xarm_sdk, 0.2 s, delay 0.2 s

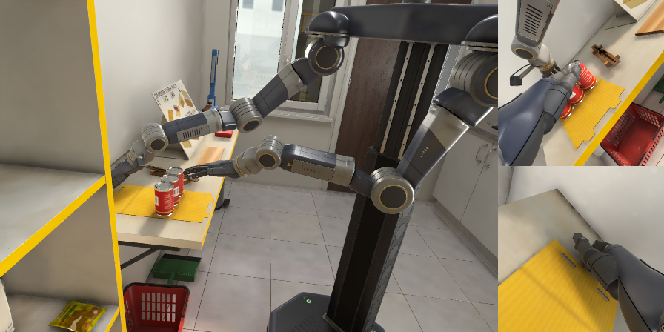R 626 -485 838, -2 -5 -100, 85 -52 0, 0, tips 64 96 79, 23 80 105, 5 85 110, -13 79 106, -32 69 91. L 410 -266 911, 10 -24 -97, -38 89 -26, 29, tips 55 -104 74, 27 -144 97, 4 -153 102, -18 -145 97, -39 -120 88. Camera 870 406 1348, -60 -70 -39, -78 62 9
right.set_servo_cartesian([625.7, -484.7, 838.2, 179.7, 3.0, 58.4])
right.set_gripper_position(0)
right.move_thumb(64.1, 96.0, 79.4)
right.move_index(23.1, 80.1, 104.6)
right.move_middle(4.6, 84.5, 110.5)
right.move_ring(-12.9, 78.8, 106.2)
right.move_little(-31.9, 69.0, 91.2)
left.set_servo_cartesian([409.6, -265.8, 911.1, -164.9, -0.2, -156.7])
left.set_gripper_position(259)
left.move_thumb(55.2, -104.3, 74.1)
left.move_index(26.7, -143.7, 96.9)
left.move_middle(4.1, -153.3, 102.2)
left.move_ring(-17.7, -144.8, 97.2)
left.move_little(-39.1, -120.5, 88.4)

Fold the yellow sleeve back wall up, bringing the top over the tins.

right.set_servo_cartesian([617.6, -478.7, 836.9, 179.9, 3.0, 58.4])
right.move_index(23.1, 80.6, 105.3)
right.move_middle(4.7, 83.6, 111.4)
right.move_ring(-12.9, 78.7, 106.1)
right.move_little(-31.9, 68.9, 91.1)
left.set_servo_cartesian([409.5, -265.8, 911.0, -165.0, -0.2, -156.7])
left.set_gripper_position(258)
left.move_thumb(55.2, -104.7, 74.3)
left.move_index(26.9, -143.5, 96.8)
left.move_middle(4.8, -153.2, 102.1)
left.move_ring(-17.6, -144.7, 97.5)
left.move_little(-39.6, -122.8, 85.2)
